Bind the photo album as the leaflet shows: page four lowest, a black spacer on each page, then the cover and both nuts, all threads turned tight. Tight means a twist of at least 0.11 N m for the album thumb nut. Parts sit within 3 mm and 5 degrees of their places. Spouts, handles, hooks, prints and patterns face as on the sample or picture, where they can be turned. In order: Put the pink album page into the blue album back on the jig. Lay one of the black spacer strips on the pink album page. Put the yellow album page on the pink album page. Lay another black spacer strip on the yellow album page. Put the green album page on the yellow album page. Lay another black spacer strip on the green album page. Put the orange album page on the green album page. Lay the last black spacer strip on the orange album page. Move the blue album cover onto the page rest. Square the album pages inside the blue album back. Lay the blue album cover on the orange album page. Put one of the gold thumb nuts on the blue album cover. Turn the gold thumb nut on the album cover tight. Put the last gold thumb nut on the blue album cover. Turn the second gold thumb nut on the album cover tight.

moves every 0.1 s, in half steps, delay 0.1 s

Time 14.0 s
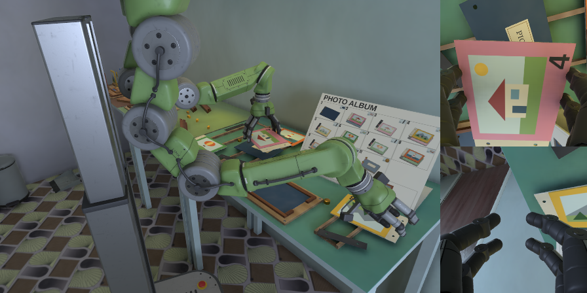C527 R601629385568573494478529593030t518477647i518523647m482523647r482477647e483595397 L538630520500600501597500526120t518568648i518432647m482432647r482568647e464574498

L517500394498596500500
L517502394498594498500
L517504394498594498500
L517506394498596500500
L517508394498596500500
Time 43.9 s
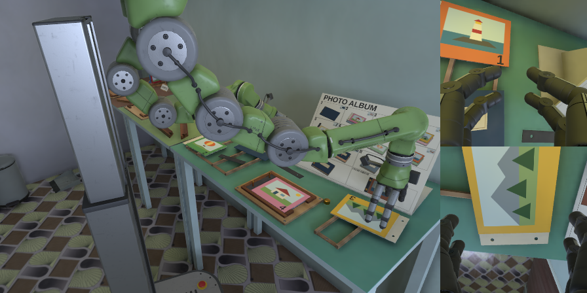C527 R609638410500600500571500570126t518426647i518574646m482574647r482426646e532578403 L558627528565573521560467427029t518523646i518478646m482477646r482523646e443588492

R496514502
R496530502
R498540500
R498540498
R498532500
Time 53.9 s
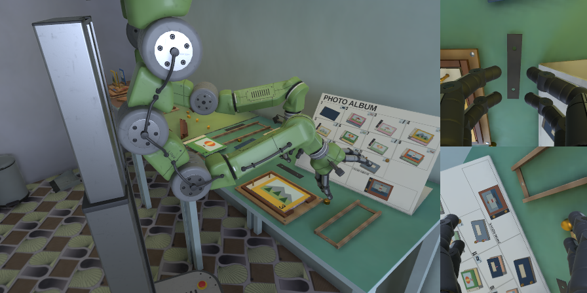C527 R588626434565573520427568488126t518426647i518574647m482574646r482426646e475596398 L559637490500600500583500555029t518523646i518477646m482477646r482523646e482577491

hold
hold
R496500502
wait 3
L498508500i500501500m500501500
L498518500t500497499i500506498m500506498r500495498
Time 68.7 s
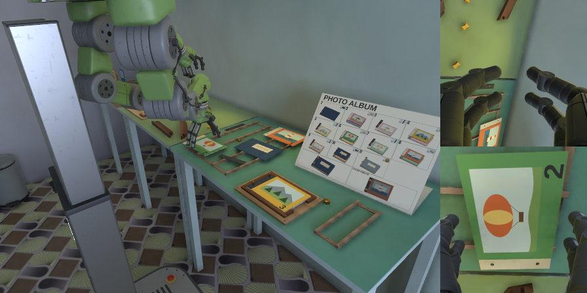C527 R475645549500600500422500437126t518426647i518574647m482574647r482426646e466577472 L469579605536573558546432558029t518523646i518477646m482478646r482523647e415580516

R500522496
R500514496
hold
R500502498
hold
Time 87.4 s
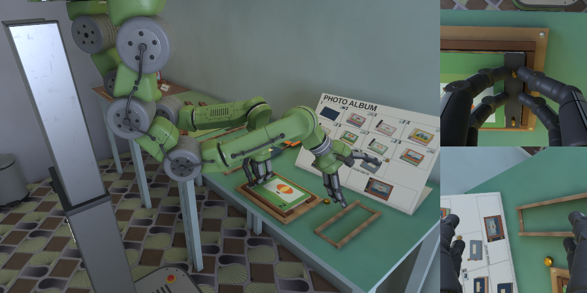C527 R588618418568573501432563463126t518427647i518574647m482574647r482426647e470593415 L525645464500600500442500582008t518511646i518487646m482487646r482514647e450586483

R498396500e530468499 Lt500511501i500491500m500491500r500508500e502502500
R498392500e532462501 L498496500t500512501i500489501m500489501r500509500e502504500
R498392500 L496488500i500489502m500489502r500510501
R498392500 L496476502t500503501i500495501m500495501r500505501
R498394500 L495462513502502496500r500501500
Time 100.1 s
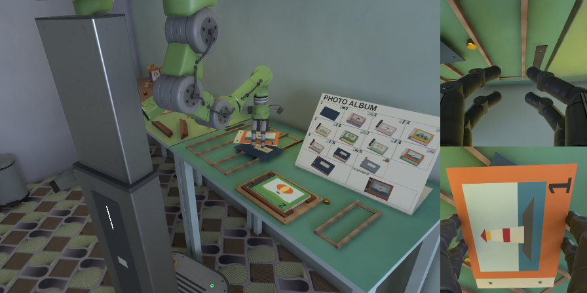C527 R537634527500600500474500404120t518431648i518568648m482568647r482432647e490582466 L496627572558573536450496587030t518522647i518477647m482477647r482523647e396601509

B491500476
B486500463
B482501451
B478501441
B475501432
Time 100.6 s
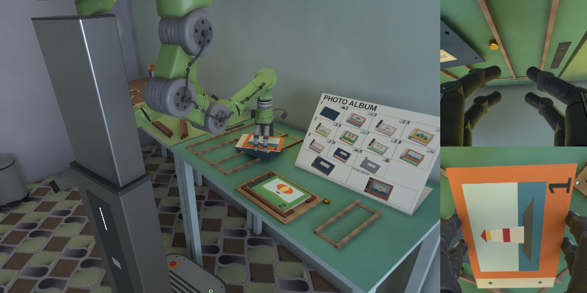C527 R539634512500600500464500407120t518431648i518568648m482568647r482432647e486582456 L503627561561573530459497591030t518522647i518477647m482477647r482523647e397601508

B473501425
B472502421
R498498500t500513503m500484503r500518503 B471502420
B471502420
B472502423
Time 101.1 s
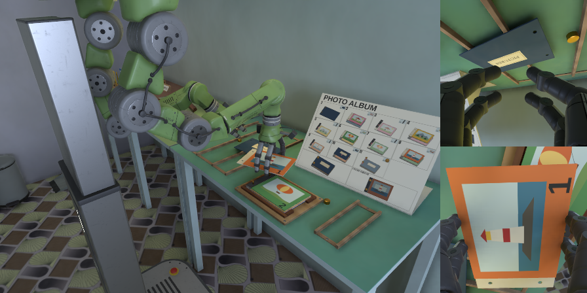C527 R538634471500600500441500419120t518432648i518568648m482568647r482432647e472582431 L516627527567573513484496599030t518522647i518477647m482477647r482523647e400601504

B474502428
B476501435
B479501443
B483500454
B488500466
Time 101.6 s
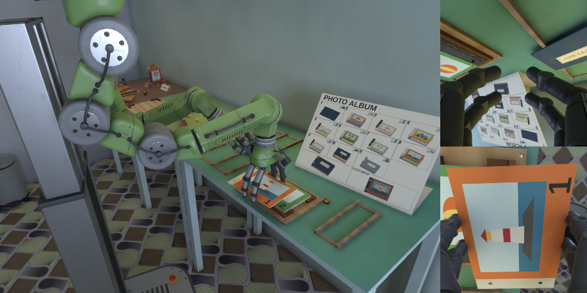C527 R527634434501600500423501437120t518432648i518568648m482568647r482432647e453582412 L519627494568573496509496599030t518522647i518477647m482477647r482523647e402601500

B493500479
B498501491
B509504499
B523508501
B536513501
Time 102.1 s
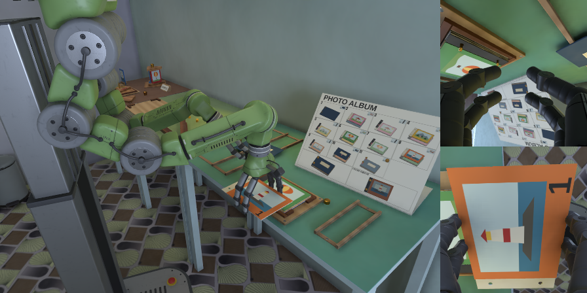C527 R522634425501600500418501442120t518432648i518568648m482568647r482432647e448582408 L519626485568573492516496599030t518522647i518477647m482477647r482523647e403601500

B543516500
B544516501
B538514500
B525509500
B510504500
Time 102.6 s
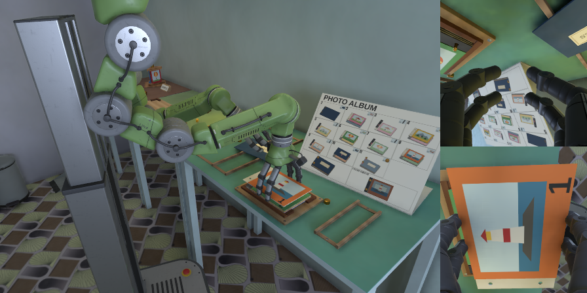C527 R542635439500600500419500442120t518432648i518568648m482568647r482432647e466582420 L538628499567573491516497599030t518522647i518477647m482477647r482523647e421601513

hold
hold
hold
hold
hold
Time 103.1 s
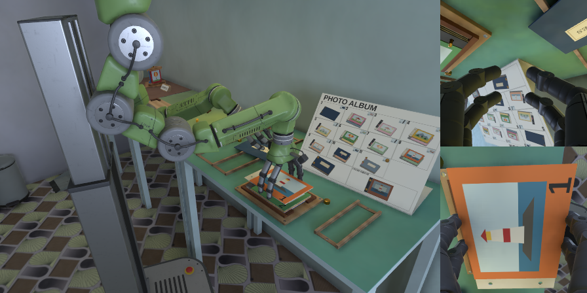C527 R541633439501600500419501442120t518432648i518568648m482568647r482432647e467582422 L537626499568573492516496599030t518522647i518477647m482477647r482523647e422601514

hold
hold
hold
hold
hold
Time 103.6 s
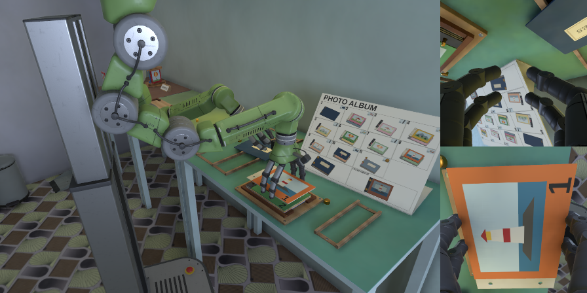C527 R543634440500600500419500442120t518432648i518568648m482568647r482432647e468582422 L539627500568573491516497599030t518522647i518477647m482477647r482523647e423601514

R504502500
R512506497
R519512492
R525516487
R527518485
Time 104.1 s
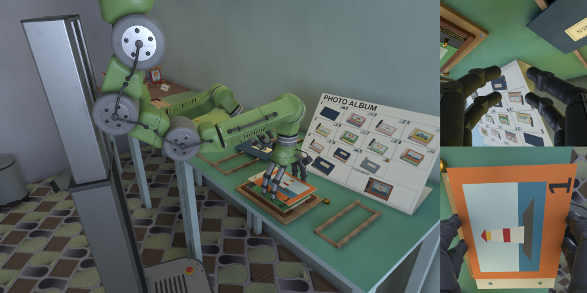C527 R545636439500600500419500442120t518432648i518568648m482568647r482432647e470582422 L539627500568573492516496599030t518522647i518477647m482477647r482523647e423601514

R527516487
R521512490
R514508495500502500500
R506502497
hold
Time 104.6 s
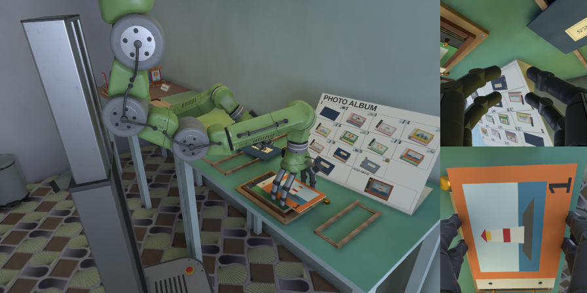C527 R551640436500600500418500442120t518432648i518568648m482568647r482432647e475583423 L539627500568573492516496599030t518522647i518477647m482477647r482523647e423601514

hold
hold
R493500507
R488500515
R481502528
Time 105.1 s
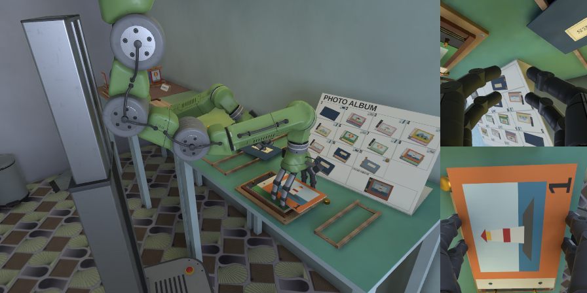C527 R551640437500600500418500443120t518432648i518568648m482568647r482432647e475583423 L539627500568573492516496599030t518522647i518477647m482477647r482523647e423601514

R474502537
R470502543
R470502541
R477502533
R484502522
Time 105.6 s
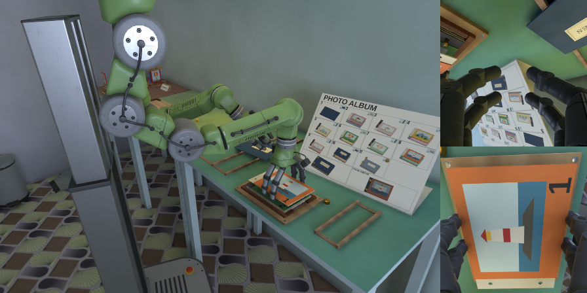C527 R544641446500600500418500443120t518432648i518568648m482568647r482432647e471584424 L539627500568573492516496599030t518522647i518477647m482477647r482523647e423601514

R491502511
R496504502
R498506500
R500510500
R498512500
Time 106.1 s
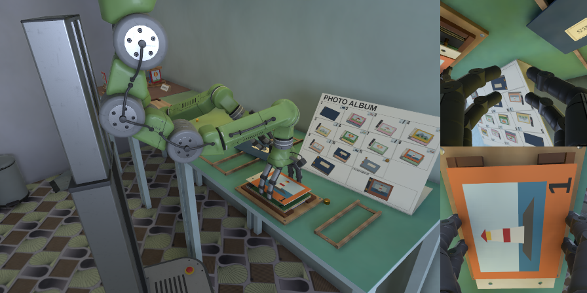C527 R543642448500600500418500443120t518432648i518568648m482568647r482432647e470585424 L539627500568573492516496599030t518522647i518477647m482477647r482523647e423601514

R498512498
R498512498
R498510500
R498508500
R498504500500498498500
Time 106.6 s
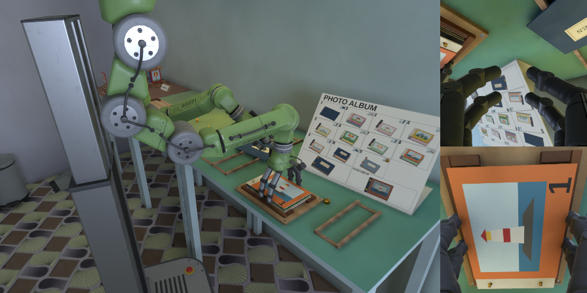C527 R543646448500600500418500443120t518432648i518568648m482568647r482432647e470586424 L539627500568573492516496599030t518522647i518477647m482477647r482523647e423601514

R498502500
hold
hold
Rt500510502i500486503m500488503r500512503 L497498510498498502500
Rt500503501i500495501m500496501r500504501 L492496523496496504500
Rt500499500i500501500m500501500r500499500 L489494545495492511500
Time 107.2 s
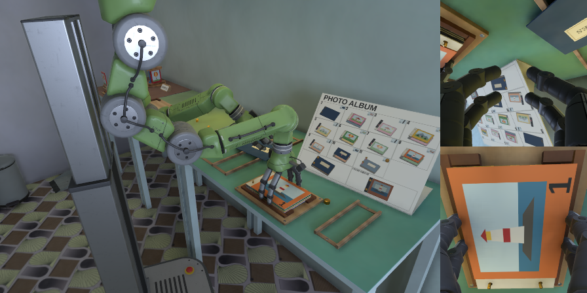C527 R543646448501600500419501442120t518432648i518568648m482568647r482432647e469586424 L539627501567573492516497599030t518522647i518477647m482477647r482523647e423601514

R498496500t500499500i500501500m500501500r500499500 L483494566493488515500
R498488500t500498500i500501500m500502500r500498500 L479492589492484521500
R500476498m500502501r500498501 L475494603490482523500
R506460495500502496500t500498501i500500501 L475494611489480525500
R515446490501502490500t500498500i500501500m500501500r500498500 L474498613491478527500
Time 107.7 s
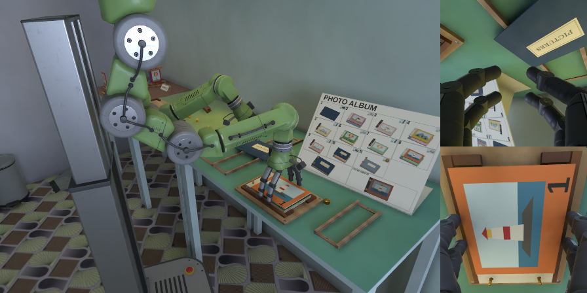C527 R543644448501600500419501442125t518429647i518570647m482571647r482429647e470586424 L534626519557582493505505600030t518522647i518477647m482477647r482523647e426600514

R540442478501504476500i500502500m500501500 L474500615493476527500
R565444465504506461500t500499499i500503499 L474504615493476527500
R580456455505508453500m500502499 L474508615493476527500
R585468451505508449500 L474510613495476527500
R589478450507508447500 L474512613497474526500
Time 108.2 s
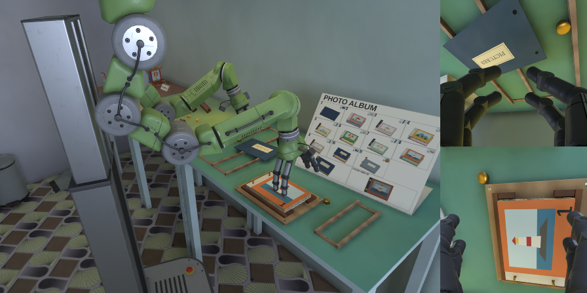C527 R556631442525597502419522446126t518427647i518573647m482573647r482427647e467586422 L527627548539592494483513598030t518522647i518477647m482477647r482523647e438598520

R588484453507508447500r500499500 L474514613499474526500
R578490458507506451500 L474518613499474526500
R563494465506506459500 L473520611501476526500
R544498475503504472500 L475522611501476526500
R525500485502502482500 L475524605502476524500
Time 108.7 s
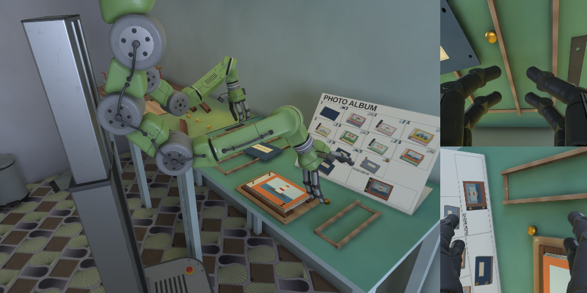C527 R579627431562578505432557453126t518426647i518573647m482574646r482426647e464592420 L519631578518598497459510591030t518522647i518477647m482477647r482523647e450592533

R511500493 L478522595502478520500
L480520577504482518500
L487512554503488512500
L491506531503492508500
L495502513
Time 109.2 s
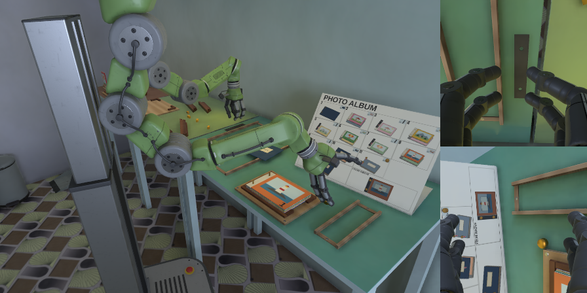C527 R582627430568573506437562454126t518426647i518573647m482574646r482426647e464593420 L513637600501600499443502582030t518522647i518477647m482477647r482523647e459586546

hold
hold
hold
hold
R500498498
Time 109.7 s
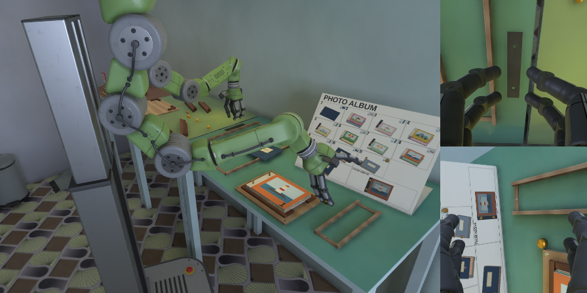C527 R582627429568573506437562454126t518426647i518573647m482574646r482426647e464593420 L513638602500600500442500581030t518522647i518477647m482477647r482523647e459585547

L500498496
hold
R500500498 L500498496
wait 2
L498508498t500497500i500503500m500504500r500497500
L498518500t500495500i500505500m500506500r500495500
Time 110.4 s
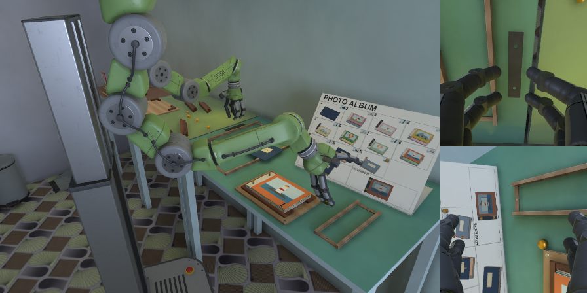C527 R583627429568573506437563454126t518426647i518573647m482574646r482426647e464593420 L513638601500600500442500581030t518522647i518477647m482477647r482523647e459585547

L498534502502500500500t500495500i500505500r500495500
L498544502t500495500i500505500m500505500r500495500
L498546500t500497499i500504499m500505498r500496499
L498538498t500494498i500509497m500510497r500491497
L498526498t500499500i500501500m500501500r500499500
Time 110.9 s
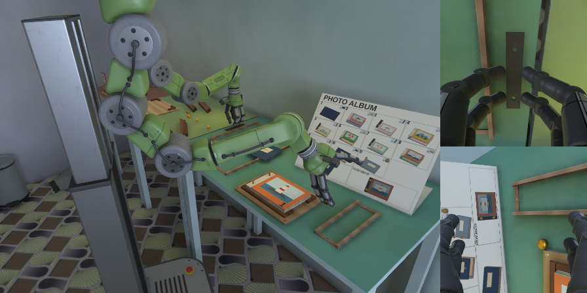C527 R583627429568573506437562454126t518426647i518573647m482574646r482426647e464593420 L513647602500600500442500581017t518516647i518483647m482484647r482517646e459587547

L498516498t500501501m500498501
L500506498
L498504498
Lm500496501
Lm500495502
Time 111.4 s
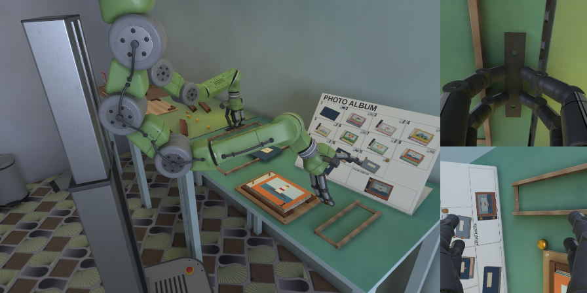C527 R583627429568573506437563454126t518426647i518573647m482574646r482426647e464593420 L513651602500600501442500581015t518515647i518485646m482488645r482515646e459588547

Lt500497500i500502500m500499502r500498500
Lt500497499i500503499m500500501r500497499
Lt500494497i500508497m500506498r500492497
Lt500491496i500513495m500511496r500487495
Lt500492497m500511496
Li500513495
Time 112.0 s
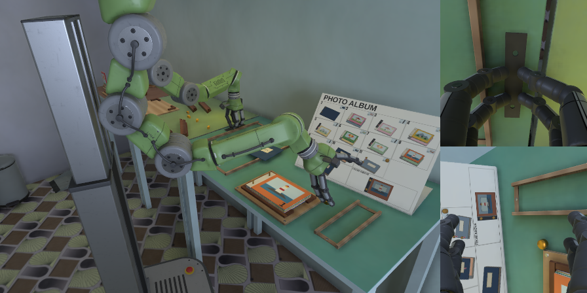C527 R583627429568573506437563454126t518426647i518573647m482574646r482426647e464593420 L513651602500600500442500581009t518511645i518486646m482494643r482513646e459588547

hold
Lm500501500
hold
L498500498t500492496i500516493m500503498r500486494
L498492498t500488494i500522490m500509495r500481491
L498478498t500487494i500523489r500480490
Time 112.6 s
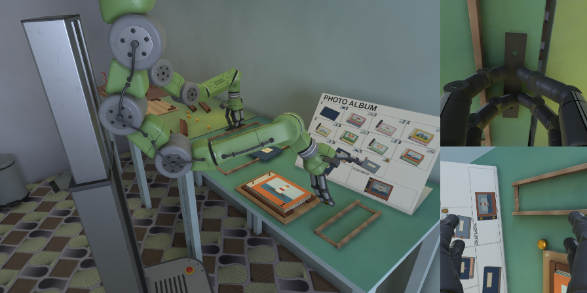C527 R583627429568573506437563454126t518426647i518573647m482574646r482426647e464593420 L513651602500600500442500581009t518511645i518486646m482498642r482512646e459588547

R498498498 L500452496
L499434488
L502430458500498500500
L506440421
L509458396
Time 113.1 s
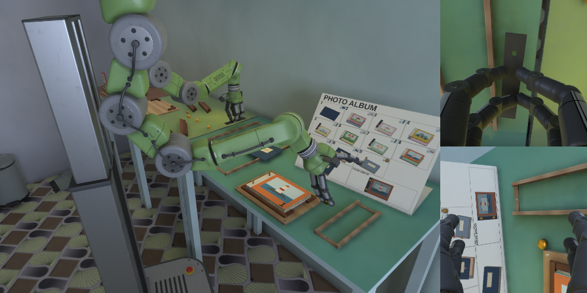C527 R583627429568573506437562454126t518426647i518573647m482574646r482426647e464593420 L513639599500600501442500581009t518509645i518485647m482499641r482510645e458587545

L512470384
L512480382
L512484382
L510488382498498500500
L510492382
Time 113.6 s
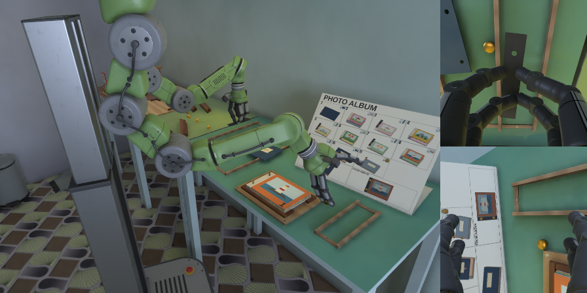C527 R583627429568573506437562454126t518426647i518573647m482574646r482426647e464593420 L517631571500600501441499581009t518509645i518485647m482499641r482510645e454590531

L510496380
L510496380
Re502502500 L510498382e491496467
L512502384
L512504382498498500500
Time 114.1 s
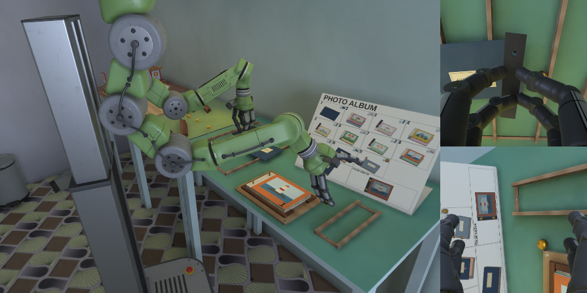C527 R583626429568573506437563454126t518426647i518573647m482574646r482426647e464593420 L521630537500600501440499580009t518509645i518485647m482499641r482510645e450591519

L510508382
L510508384
L510512384
L510512384
L510514384498498500500
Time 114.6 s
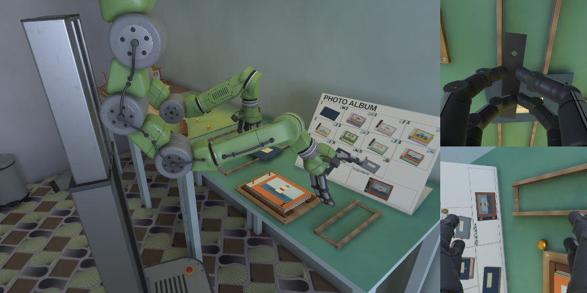C527 R583627429568573506437562454126t518426647i518573647m482574646r482426647e464593420 L525633507500600501440499580009t518509645i518485647m482499641r482510645e452593511

L510516386
L511516390
L508514403
L506514419
L504510445
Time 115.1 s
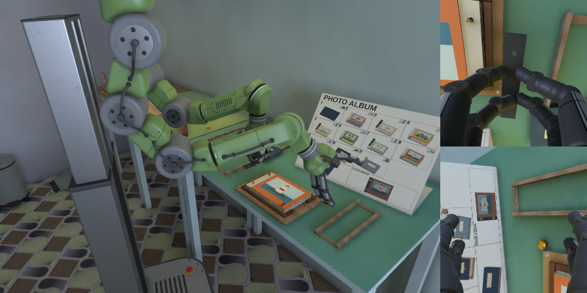C527 R583627429568573506437562454126t518426647i518573647m482574646r482426647e464593420 L528636482499600501439499579009t518509645i518485647m482499641r482510645e457593504

L502506466
hold
L498498496
hold
hold
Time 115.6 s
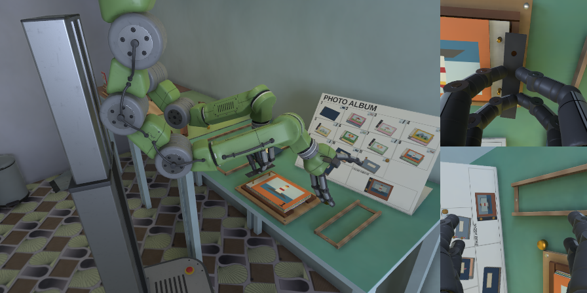C527 R583627429568573506437563454126t518426647i518573647m482574646r482426647e464593420 L529638473500600501439499579009t518509645i518485647m482499641r482510645e459593501

hold
hold
L498500504
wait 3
L498498496500498500500
L497498490
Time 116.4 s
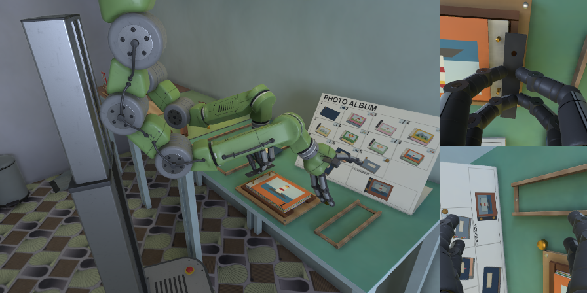C527 R583627429568573506437563454126t518426647i518573647m482574646r482426647e464593420 L529638474500600500439500579009t518509645i518485647m482499641r482510645e459593501

L498500482500496498500
L500500476
L500498478498496500500
L498498484
L497502494
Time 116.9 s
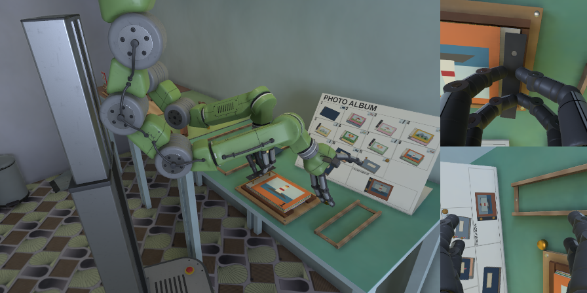C527 R583627429568573506437563454126t518426647i518573647m482574646r482426647e464593420 L529638469500600500437500577009t518509645i518485647m482499641r482510645e460593499

L498504498
L498506502
L498508502
L498512502
L498512500
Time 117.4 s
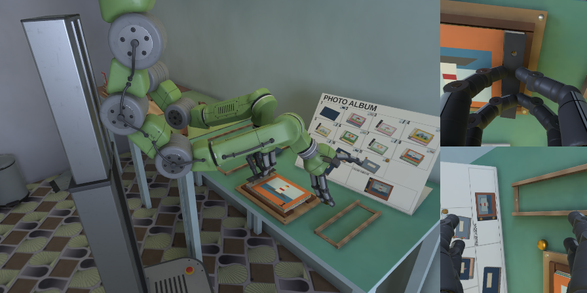C527 R583627429568573506437563454126t518426647i518573647m482574646r482426647e464593420 L529640468500600500436500577009t518509645i518485647m482499641r482510645e460593499

L498512500
L498510500
L498508502
L498506502
hold
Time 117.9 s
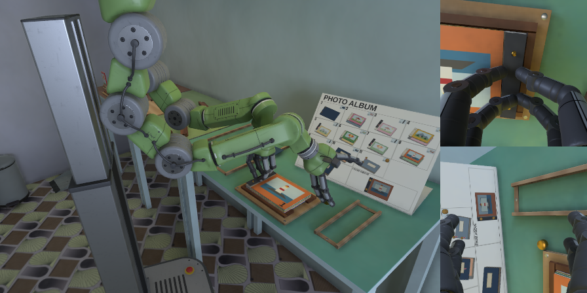C527 R583627429568573506437563454126t518426647i518573647m482574646r482426647e464593420 L529643468500600500436500577009t518509645i518485647m482499641r482510645e460593499

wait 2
Lt500490495i500522490m500506497r500485492
L496500500t500500498i500511495m500495501r500496497
Lt500510501i500497499m500483505r500508501
L498498502t500513502i500492500m500479505r500513502
L498488502t500513502i500490500r500514502
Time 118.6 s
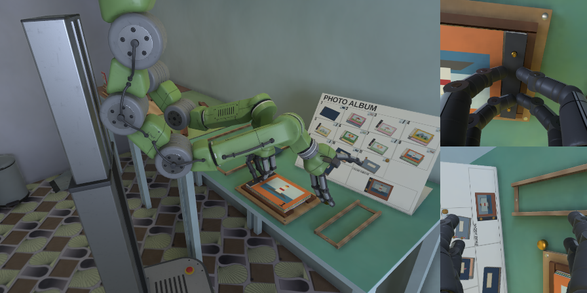C527 R583627429568573506437563454126t518426647i518573647m482574646r482426647e464593420 L529644468500600500436500577010t518511644i518486646m482494643r482511644e459594499

R496498502 L498478504t500506501r500509501
R495496511 L500466516502498498500i500497500r500503500
R490496521498500504500 L504458536504494496500
R482494540497498508500 L511458565507490491500
R474492559497496512500 L516466591509486489500i500501500
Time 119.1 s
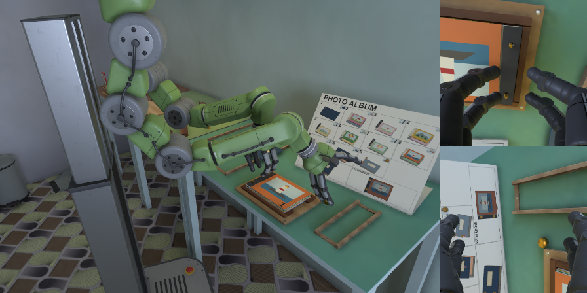C527 R582627431567574505436562454126t518426647i518573647m482574646r482426647e464593420 L530637471501600501435500576031t518523646i518476646m482477646r482523646e459593500

R466492580496496517500 L515472605509484487500
R459492593494496519500e516480516 L515474609509482487500e490506519
R458494601494494521500e511486511 L513476609509482487500e485506528
R456496603496494523500e527480525 L511478609508482485500e492504517
R458498603496494523500 L509482608510482483500
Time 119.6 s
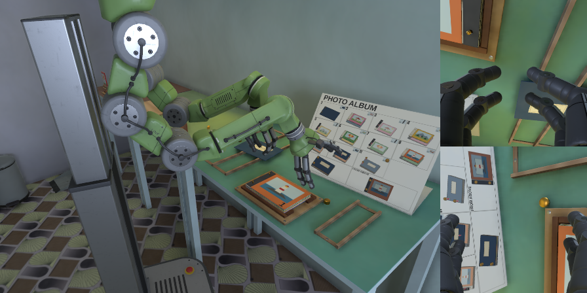C527 R573625451556583504430550449126t518426647i518573647m482574646r482426647e467590423 L534630497512599509425503566030t518523647i518477646m482477646r482523646e456594507

R458500603496494523500 L507484608510482483500
R456504601496492523500 L505484608508482483500
R456504601496492523500 L501486610508480483500
R458508601496494523500 L499488609508480481500
R458510601498494522500 L497490611508480481500
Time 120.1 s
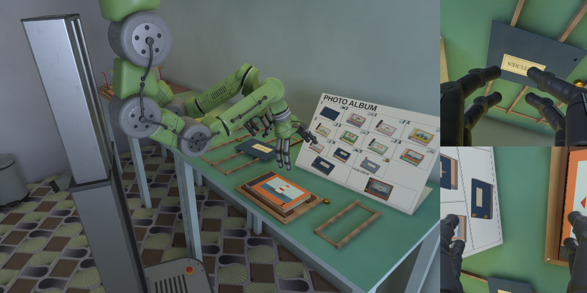C527 R561626477539592503425533443126t518426647i518573647m482574646r482426647e475585433 L536626526524595518416510554030t518523647i518477646m482477646r482523646e450597514

R458514601498492522500 L495494609508480479500
R458516599498492522500 L493494607506480479500
R458518599498494522500 L489496608506480477500
R458518599498494522500 L487498610506482477500
R458520597500492520500 L483504608506482477500
